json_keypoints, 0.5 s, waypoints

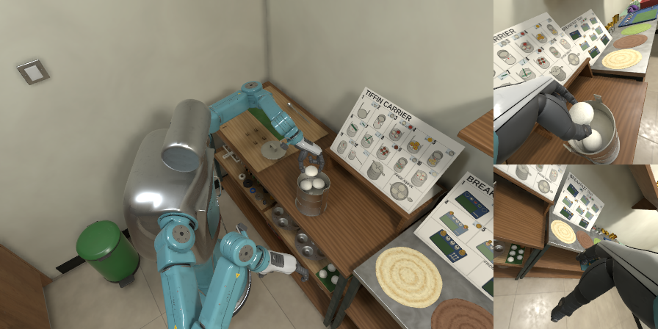R 401 -313 1052, 0 0 -100, 100 0 0, 96, tips 15 -12 123, 21 106 124, 4 106 125. L 530 133 976, 1 -32 -95, -100 -1 -1, 29, tips 15 -16 124, 15 -78 126, 6 -44 67. Base. Camera 389 -669 1947, -9 65 -75, 100 4 -9
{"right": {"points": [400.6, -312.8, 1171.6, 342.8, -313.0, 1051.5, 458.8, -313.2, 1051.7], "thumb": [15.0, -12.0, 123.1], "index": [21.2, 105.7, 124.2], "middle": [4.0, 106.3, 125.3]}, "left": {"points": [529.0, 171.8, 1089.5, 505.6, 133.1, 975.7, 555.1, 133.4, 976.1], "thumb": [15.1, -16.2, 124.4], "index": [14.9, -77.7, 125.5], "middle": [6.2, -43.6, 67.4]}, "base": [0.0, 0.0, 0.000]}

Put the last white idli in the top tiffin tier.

{"right": {"points": [400.7, -312.9, 1171.5, 342.9, -312.9, 1051.4, 458.9, -313.1, 1051.6], "index": [21.2, 105.6, 124.3]}, "left": {"points": [542.5, 138.0, 1080.6, 528.3, 98.4, 966.9, 563.1, 99.6, 967.5], "thumb": [14.1, -20.2, 123.4], "index": [15.9, -72.9, 125.3], "middle": [6.2, -43.6, 68.1]}, "base": [0.1, 0.2, 0.000]}
